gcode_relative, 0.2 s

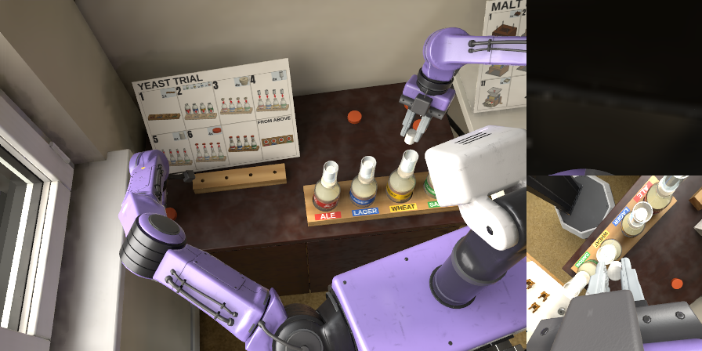R 409 -153 292, -20 27 -94, 79 62 1, 21. L 574 470 72, 5 17 -98, 96 -26 0, 64. Base. Camera -49 258 1193, 47 -6 -88, -33 -94 -11

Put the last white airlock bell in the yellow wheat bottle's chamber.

T1 G91 G1 X-14.3 Y1.0 Z-5.3 A-0.2 B-0.2 C3.7 S0.0
